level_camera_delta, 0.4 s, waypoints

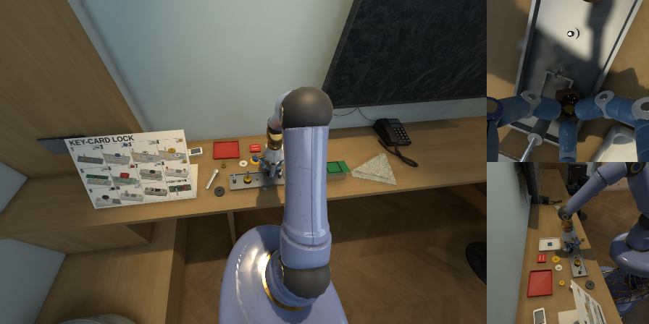R 130 668 479, 2 99 -17, 7 16 98, 16, tips 0 -16 133, 14 8 133, -14 8 133. Camera 701, 0 78 63, 100 0 0

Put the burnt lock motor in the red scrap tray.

R500509500499500500500t500501500i500500500m501500500
